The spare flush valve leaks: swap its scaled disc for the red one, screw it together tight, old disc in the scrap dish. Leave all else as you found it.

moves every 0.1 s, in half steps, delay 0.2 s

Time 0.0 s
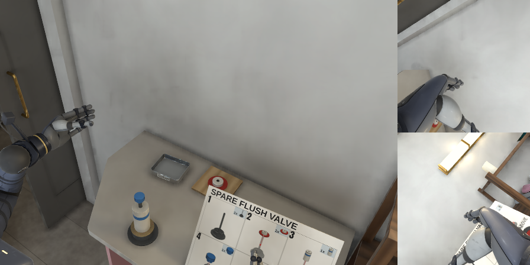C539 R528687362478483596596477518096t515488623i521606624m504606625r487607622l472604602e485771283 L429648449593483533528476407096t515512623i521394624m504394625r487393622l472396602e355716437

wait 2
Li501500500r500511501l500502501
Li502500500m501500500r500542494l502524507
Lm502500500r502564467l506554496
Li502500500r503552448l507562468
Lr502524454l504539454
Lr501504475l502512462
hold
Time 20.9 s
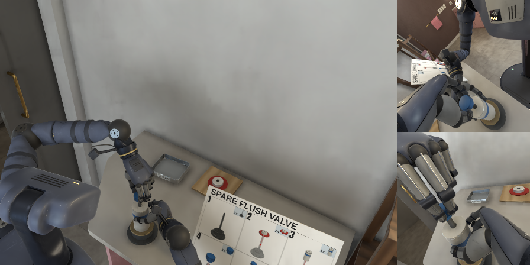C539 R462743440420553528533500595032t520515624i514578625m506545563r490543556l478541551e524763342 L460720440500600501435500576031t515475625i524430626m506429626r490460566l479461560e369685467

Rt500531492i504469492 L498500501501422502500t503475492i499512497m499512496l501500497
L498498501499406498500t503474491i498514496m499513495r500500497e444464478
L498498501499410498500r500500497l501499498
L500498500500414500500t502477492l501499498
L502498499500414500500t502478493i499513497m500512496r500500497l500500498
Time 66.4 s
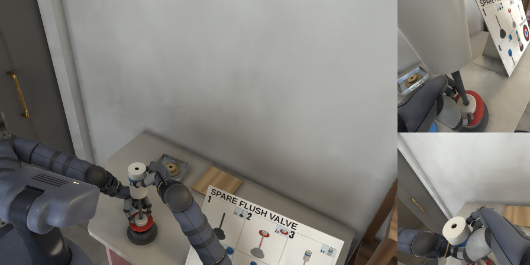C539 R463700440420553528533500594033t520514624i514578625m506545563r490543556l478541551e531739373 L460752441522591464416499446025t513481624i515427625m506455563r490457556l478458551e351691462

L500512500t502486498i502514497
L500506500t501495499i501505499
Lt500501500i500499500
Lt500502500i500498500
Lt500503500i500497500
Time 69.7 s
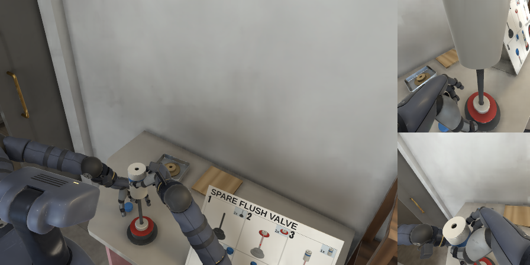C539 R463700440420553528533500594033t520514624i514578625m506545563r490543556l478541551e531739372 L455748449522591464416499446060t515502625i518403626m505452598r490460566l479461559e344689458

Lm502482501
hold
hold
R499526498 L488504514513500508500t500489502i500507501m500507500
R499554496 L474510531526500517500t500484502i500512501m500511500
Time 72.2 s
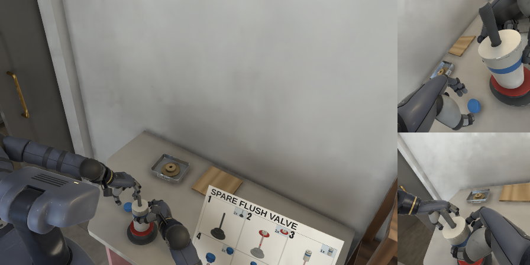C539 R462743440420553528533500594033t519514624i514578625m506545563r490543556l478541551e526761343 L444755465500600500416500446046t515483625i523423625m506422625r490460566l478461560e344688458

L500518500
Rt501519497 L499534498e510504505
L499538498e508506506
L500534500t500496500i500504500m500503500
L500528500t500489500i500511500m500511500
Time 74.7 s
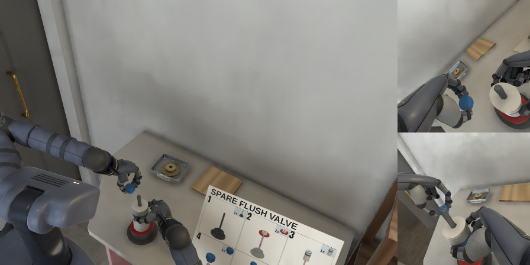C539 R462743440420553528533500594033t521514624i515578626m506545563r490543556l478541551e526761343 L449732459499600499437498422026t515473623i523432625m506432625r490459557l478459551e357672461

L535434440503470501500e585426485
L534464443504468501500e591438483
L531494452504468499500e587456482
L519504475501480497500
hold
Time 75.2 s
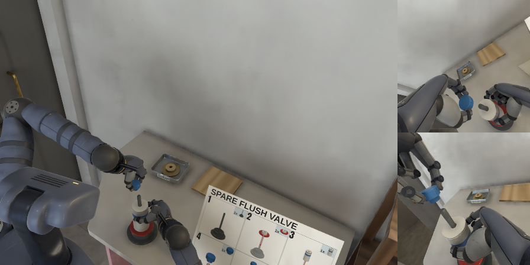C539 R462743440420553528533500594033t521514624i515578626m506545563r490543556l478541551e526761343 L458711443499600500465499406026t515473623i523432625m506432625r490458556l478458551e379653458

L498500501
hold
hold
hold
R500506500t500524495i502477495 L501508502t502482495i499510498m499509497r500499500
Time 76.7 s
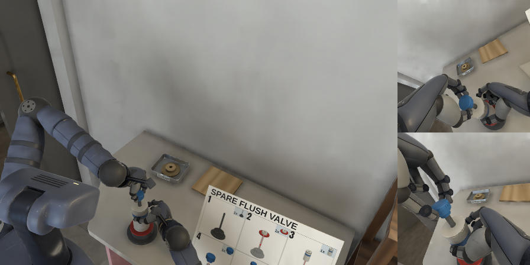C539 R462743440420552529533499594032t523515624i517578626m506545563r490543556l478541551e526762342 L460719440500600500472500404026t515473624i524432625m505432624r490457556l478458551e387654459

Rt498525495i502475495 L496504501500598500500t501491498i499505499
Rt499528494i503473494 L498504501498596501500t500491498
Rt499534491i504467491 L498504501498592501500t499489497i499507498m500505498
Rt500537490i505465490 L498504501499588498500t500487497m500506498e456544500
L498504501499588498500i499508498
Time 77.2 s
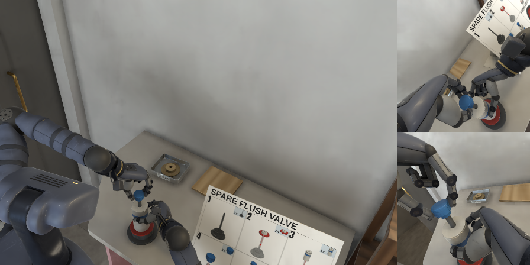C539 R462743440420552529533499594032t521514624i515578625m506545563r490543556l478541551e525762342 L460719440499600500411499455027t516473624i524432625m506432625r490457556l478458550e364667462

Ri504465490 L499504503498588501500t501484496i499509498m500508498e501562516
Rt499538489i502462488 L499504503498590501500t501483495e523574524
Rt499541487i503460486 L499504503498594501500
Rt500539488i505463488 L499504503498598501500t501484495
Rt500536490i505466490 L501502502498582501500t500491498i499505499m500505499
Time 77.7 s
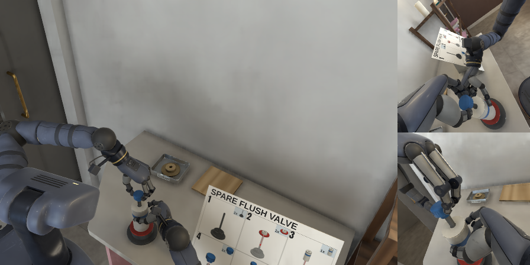C539 R462743440420552529533499594032t522515624i515578625m506545563r490543556l478541551e525762342 L460719440499600501406499535026t515473624i524432625m506432625r490457556l478458550e361682465

Rt499533492i505469492 L501500504498546501500t500499500i500501500m500501500
Rt498530493i503471493 L501498502t500501500i500499500m500499500
Rt498529493 Lt499502500i500497500m500497500
Ri502472493 L501500502500476500500t499503500i500496500m500496500
Rt499528494i503473494 L501500502500434500500t499508500i500493500m500492500r500501502l500501501e451478486
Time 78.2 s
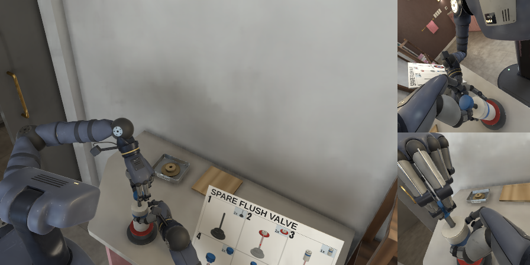C539 R462743440420552529533499594032t522515624i516578626m506545563r490543556l478541551e525762342 L460719441500600500440500580028t516474624i524431625m506431625r490457556l478458550e372687468

L498498501500406500500t500506500i500496500m500496500
L497498497502404499500t500504500r500502506l501502505e444458478
Rt499529493i503471493 L499500498502410499500r500501504l501501504
Rt499531492i503469491 L502500499499412498500l500500505
Rt499534491i503467490 L502500499499412498500r500502504l500501504
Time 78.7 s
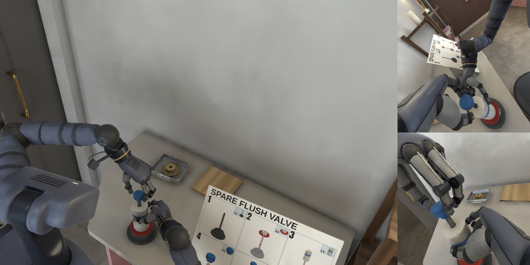C539 R462743440420552529533499594032t521515624i515578626m506545563r490543556l478541551e525762342 L460719441499600500405499532042t515481624i524424625m506424625r490458558l478460552e361681465

Rt500536490i504465489 L499498498500410500500l501501504e528454497
Ri505466490 L502498499500406500500
Rt500535491 L504500499500414500500t500495500i500505500m500504500r500500502
Rt499534491i503468491 L504500501500446500500r500499502l500500501
L501500502501478502500i500505500m500504500
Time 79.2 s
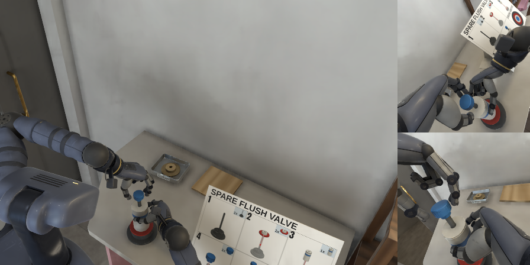C539 R462743440420552529533499594032t521515624i515578625m506545563r490543556l478541551e525762342 L460719440500600500413500450042t515481624i524425625m506425625r490461564l479461559e365670463

L498502501501496502500t500496500i500505500m500504500
Rt500533492 L498502501500512500500t500499500i500501500m501500500
Rt500531493i505470493 L500502500498548501500t501488498i499506499m500505499r500500498l500499498
Rt499529493i504472493 L500500500499580503500t502477493i498511497m500510497r500500497l501500497
Rt499528494i504473494 L499500503500590500500t502475492i498512497m499512496
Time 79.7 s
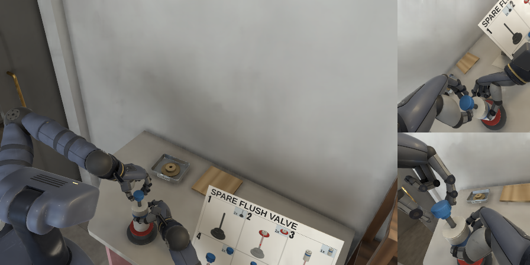C539 R462743440420552529533499594032t521515624i513578625m506545563r490543556l478541551e525762342 L460719440500600500426500433031t515476624i524431625m506430625r490460566l479461560e370667463

L499500504499590498500r500500497l501499497
L501498504499590498500t501476491i498514496m500513495r500500497l501500497
Rt499529493i504472493 L503498503499590498500t500476492e506554513
L503500503497590499500t500478493m500512496r500500497l500500498e530564520
Rt499532492i504469492 L501500502498596501500t499481494i499511497m500510497l500500498
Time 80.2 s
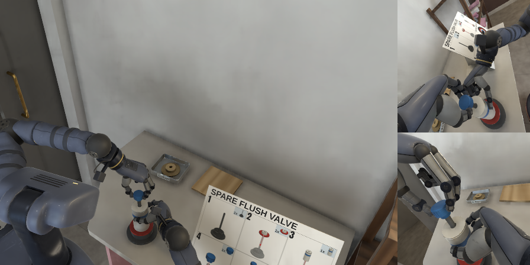C539 R462743440420552529533499594032t521514625i514578625m506545563r490543556l478541551e525762342 L460719440499600500400499506026t517472624i523432625m506431625r490460562l479460556e359679464

Rt499535491i504467491 L503500501498602501500t499485496i499508498m500508498
Ri505466490 L503498501497572499500t500494498i500503499m500503499r500500501l501500500
Lt501500500i500499500m500500499l500500501
Rt499534491i504467491 L500500500500504500500t500501500i500498500m500498500
Lt500502500i499497500m500497500l500500501
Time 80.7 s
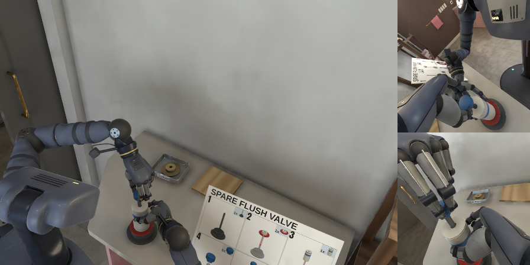C539 R462743440420552529533499594032t521515624i515578625m506545563r490543556l478541551e525762342 L460719441500600500436500577027t516473624i524432625m506431625r490460559l479461553e371690468

Rt499536490i503465489 Lt500503500i499496500m500496500
Lt499510500i500492500m500492500r500500502l500500502
Rt499534491i504467490 Lt499508500i500494500m500495500
Lt499506500r500500502
L500498500500492500500i500499500r500500502l500500502
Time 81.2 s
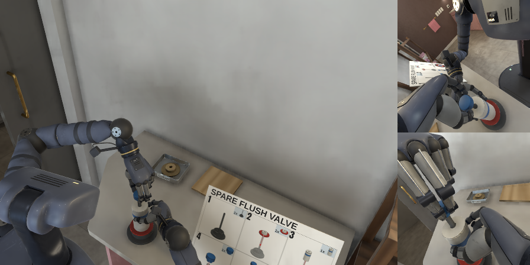C539 R462743440420552529533499594032t521515624i515578625m506545563r490543556l478541551e525762342 L460719441500600500437500578034t517477624i523428625m506427625r491460561l479460555e372690468

Rt499533491i504468491 L500500500500456500500
Rt499532492i504469492 L498500501501418502500r500500502l500500502
L497500499500404500500r500500502l500500502e443462481
Ri504470492 L499500498501406497500
L501500497502408499500
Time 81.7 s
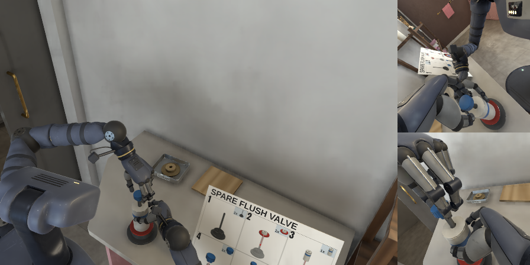C539 R462743440420552529533499594032t521515624i514578625m506545563r490543556l478541551e525762342 L460719441499600500416499554046t516484624i523423625m506423625r491460564l478461558e365688467

L501500497500408500500
L502500499500408500500e523454499
L502500499500406500500e546442500
L504498499500402500500
L504500499500398500500e597438500
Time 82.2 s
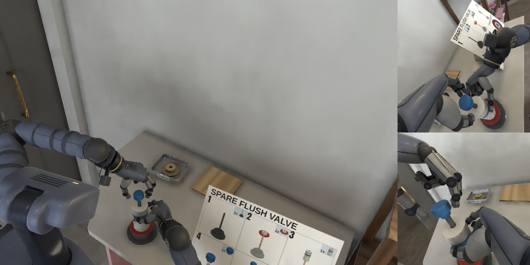C539 R462743440420552529533499594032t521515624i515578625m506545563r490543556l478541551e525762342 L460720440499600500405499470046t515484624i523423625m506423625r491460565l478461559e362677464

Ri504469492 L502500499501392502500t500498500i500502500m500502500
L502500499501390502500t500493500i500503500m500503500l501500500e621442484
L502502499501390502500t500498500i500502500m500501500e611420460
Rt498533492i503468491 L502502499499388503500t500491499i500504500m500504500e597392430
Rt498534491i503467490 L500500500499388504500t499502500i501500500m500499500e588388408
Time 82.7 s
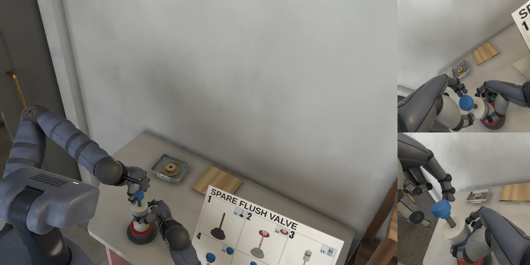C539 R462743440420552529533499594032t521515624i516578625m506545563r490543556l478541551e525762342 L460719440501600500471500404043t516482624i523424625m506425625r491460565l478461559e387662463

L500498500501388502500i500499500e577422420
L503496501503394501500t500499500i500503500m500503500
L503498501501430502500t500496500i500505500
Rt499533491i504468491 L501502502498472501500
Lt500496500i500504500m500504500
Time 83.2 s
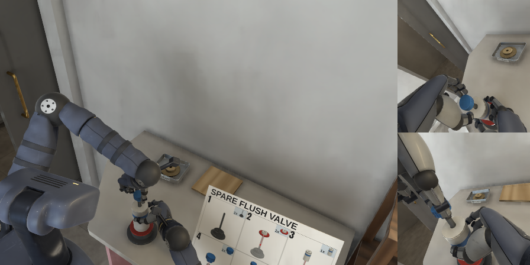C539 R462743440420552529533499594032t521515624i515578625m506545563r490543556l478541551e525762342 L460719440500600501568500426040t515480624i524426625m506425625r491460565l479461559e409641445

L498500501500508500500t500498500i500501500m500501500
Rt499532492i504469492 L500500500500546500500t501486496i499507498m500506498r499499499l500500499e479492500
L500502500500586500500t502474492i498512497m500511496r500500497l500500497
L498500501500606500500t502475491i498513496m500512495
Rt498533492i502468491 L498498501499610498500r500500497e416510527
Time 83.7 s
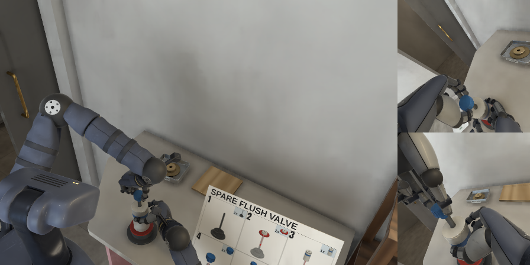C539 R462743440420552529533500594032t521514624i516578625m506545563r490543556l478541551e525762342 L461719440500600500566500425028t516474624i524431625m506431625r490460565l479461559e409641445

Rt498534491i502466490 L498500501497610499500t502475491i498513496m499512495r500500497l501499498
L498500501500610500500t502474490i498514496m499513495l501499498e392536535
Rt499534491i504467491 L498500501500610500500r500500497l500499498
Rt500532492i505469492 L498500501500610500500t501477492i499512497m500511497l500500498e382562530
Rt499531493i504470493 L499498503499602498500t500480493i499511497m501510497r500499497l500500498
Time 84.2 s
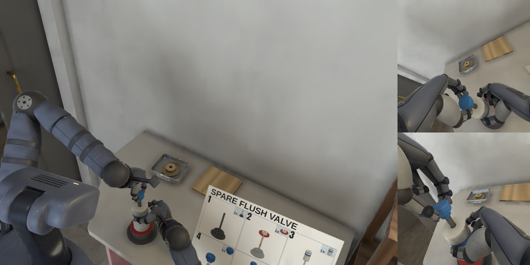C539 R462743440420552529533499594032t521515624i514578625m506545563r490543556l478541551e525762342 L460720440499600500471500404025t516472623i523432625m505432624r490460561l479460555e386645453

Rt499530493i504471493 L501498502497592499500t500482494i499510497m501508497l500500498
L501500502498586501500t499485496i499508498l500499498
L501500502498584501500t499487496i499507498m500506497r499499499e456546506
Rt499532492i503469491 L501500502497584499500t500488497i499506499m500506499r499499499l500499499
Rt499533492i503468491 L501500502499584498500t500487496m500506498e495570523
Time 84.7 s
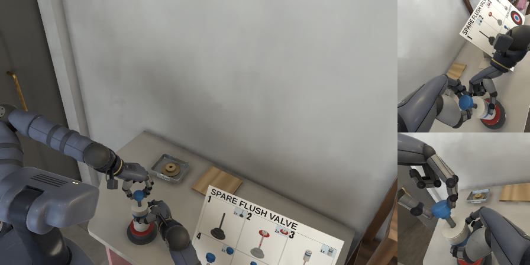C539 R462743440420552529533499594032t521515624i516578626m506545563r490543556l478541551e525762342 L460720440499600500406499467026t516472624i524432625m506432624r491459557l479459552e361662459

Ri503467491 L501498502500586500500t501483495i499508498m500508498r500499499e515586533
Ri503468491 L501500504500590500500t501481494i499509498m500508497e538590534
L503500501500600500500t501479494i499512497m500511497r500499499
Rt499532492i504469492 L503500501500596500500t500486496i499508498m500507498
L502500499500560500500t500497500i500502500m500502500r500501500
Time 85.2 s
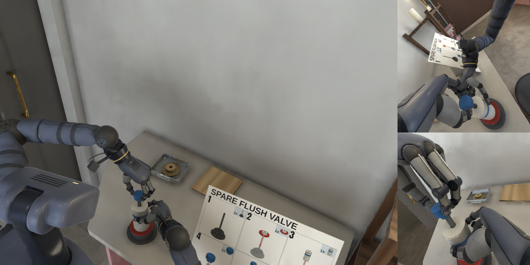C539 R462743440420552529533499594032t521515624i515578625m506545563r490543556l478541551e525762342 L460720441500600500411500545026t515473624i524432625m506432624r490458556l478458551e362681465

Rt499531493i504470493 Lt500501500i499498500m500498500r500501500
Rt498532492i503469491 Lt500502500i500497500m500497500
L500500500501484502500t499503500i500496500m500496500
L500500500501442502500t500505500i500494500m500494500r500500501l500500501
L500500500500408500500t500508500i500494500m500494500r500501502l500502504
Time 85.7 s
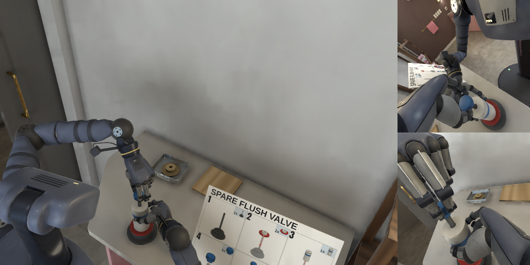C539 R462743440420552529533499594032t521515624i515578626m506545563r490543556l478541551e525762342 L460720441500600500440500580030t516475624i524431625m506430625r490458556l478458551e371686468

L497500499500402500500t500506500i500495500r500501506l500501503e444460478
L497500499500408500500r500501504l501502505
L502498499502412499500l500500503
L502500499502412499500r500499504l500500503
L501500497500410500500l500500502e524454496
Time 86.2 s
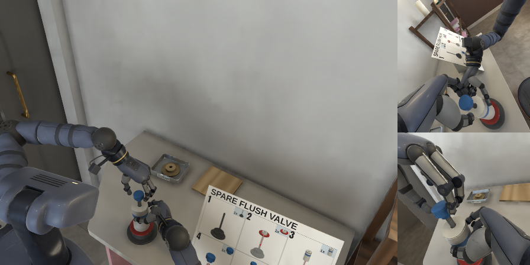C539 R462743440420552529533499594032t521515624i515578625m506545563r490543556l478541551e525762342 L460720440499600500402499519045t515483624i524423625m506423625r490460561l478460555e360679464

L501500497500408500500
L502500499500404500500r500500502
L503500501500398500500l501500501
L502500499501392502500t500498500i500502500m500501500r500501501l501501501
L502500499501390502500t500494500i499503500m500502500
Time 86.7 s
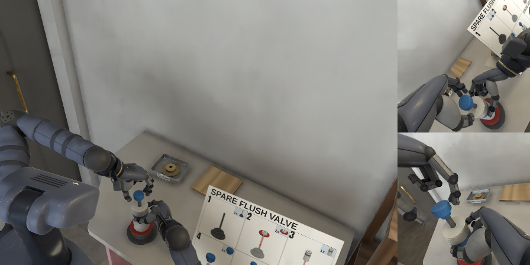C539 R462743440420552529533499594032t521515624i515578625m506545563r490543556l478541551e525762342 L460720440500600499422499438045t515483624i524423625m506423625r490459565l478460558e368667463

L502502499501390504500t500499500i500501500m500501500e617434464
L502502499501388504500t500492499i500503500m500503500r500500499e604410439
L502498499501388504500t500502500i500499500m501500500r499500500e590404420
L500498500501388502500e577430427
L501498502500394500500t500499500i500503500m500502500r500500501
